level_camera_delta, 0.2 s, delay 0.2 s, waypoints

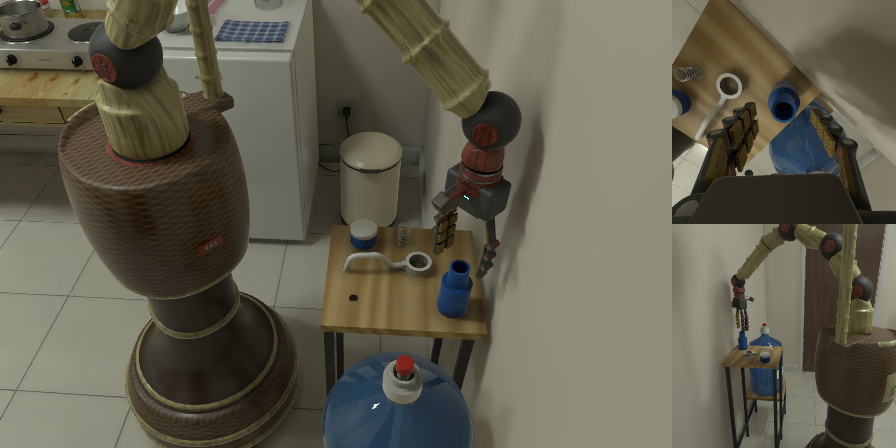R 215 705 663, 0 100 0, 65 0 -76, 74. Base. Camera 853, -1 69 73, 100 1 0

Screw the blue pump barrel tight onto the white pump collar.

R500510500500501500500 B501500500
